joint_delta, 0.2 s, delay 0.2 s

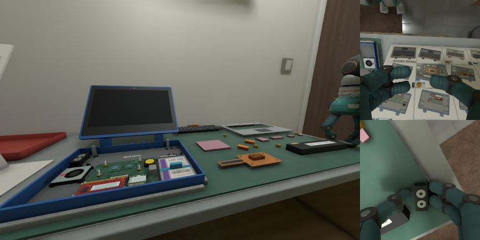R joints 71 104 -69 70 111 -73 104, 425 -656 24, 0 -1 -100, -50 -86 1, 27, tips 0 -22 145, 12 22 146, -12 22 146. L joints 108 104 -52 119 118 -107 -42, 371 342 248, 0 1 -100, 1 100 1, 24, tips 0 22 129, 12 -20 131, -12 -20 130. Torso joints 401. Base. Camera 188 -24 164, 95 -25 -18, -25 -97 0

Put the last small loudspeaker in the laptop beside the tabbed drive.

R499502500503501502501492t500504500i500496500m500497500 L500500500500500500500499t500501500i500500500m500500500
